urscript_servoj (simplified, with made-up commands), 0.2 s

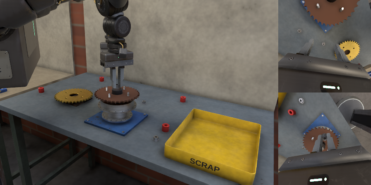R joints 117 -3 -117 115 -54 14 -80, 405 -12 192, 0 0 -100, -97 -26 0, 16. L joints 111 37 -114 126 -65 8 79, 432 215 188, -2 -11 -99, -99 14 0, 70. Torso joints 756. Base. Camera 246 -795 471, 28 89 -36, 96 -29 3
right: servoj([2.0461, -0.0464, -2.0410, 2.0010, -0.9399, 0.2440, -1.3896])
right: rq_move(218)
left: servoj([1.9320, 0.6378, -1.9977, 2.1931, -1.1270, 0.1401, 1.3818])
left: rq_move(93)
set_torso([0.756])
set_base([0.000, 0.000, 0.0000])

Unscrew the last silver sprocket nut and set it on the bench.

right: servoj([2.0287, 0.1042, -2.0794, 2.0243, -0.9749, 0.2242, -1.0853])
right: rq_move(255)
left: servoj([1.8432, 0.5915, -1.9845, 2.1515, -1.0496, 0.0824, 1.3906])
left: rq_move(92)
set_base([0.000, 0.000, -0.0001])
